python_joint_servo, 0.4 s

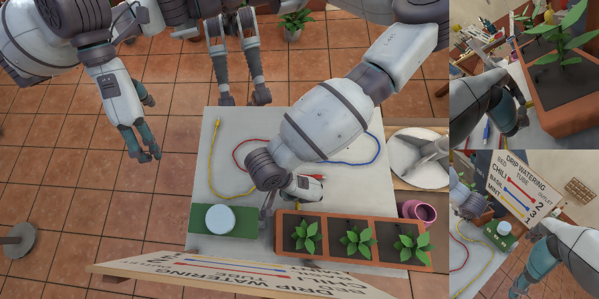R joints 141 67 -65 126 -94 98 -124, 598 -277 348, 0 0 -100, 100 0 0, 119, tips 21 -14 152, 30 130 154, 6 130 155. L joints 147 17 -121 94 -93 94 -28, 793 66 45, 9 -4 -100, -19 -98 2, 0, tips 23 -45 133, 27 -66 137, 9 -55 79. Torso joints 280. Base. Camera 865 -83 792, -36 -7 -93, 17 98 -14
right.servo_j([2.453, 1.178, -1.129, 2.194, -1.648, 1.717, -2.164])
right.gripper.move(0.119)
right.move_thumb(0.021, -0.014, 0.152)
right.move_index(0.030, 0.130, 0.154)
right.move_middle(0.006, 0.130, 0.155)
left.servo_j([2.569, 0.304, -2.114, 1.643, -1.619, 1.637, -0.485])
left.gripper.move(0.000)
left.move_thumb(0.023, -0.045, 0.133)
left.move_index(0.027, -0.066, 0.137)
left.move_middle(0.009, -0.055, 0.079)
torso.move(0.280)
base.move(0.000, 0.000, 0.000)

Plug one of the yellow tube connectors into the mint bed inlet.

right.servo_j([2.451, 1.177, -1.131, 2.191, -1.650, 1.715, -2.166])
left.servo_j([2.564, 0.296, -2.113, 1.619, -1.621, 1.634, -0.496])
left.move_thumb(0.027, -0.066, 0.121)
left.move_index(0.033, -0.045, 0.121)
left.move_middle(0.009, -0.055, 0.078)
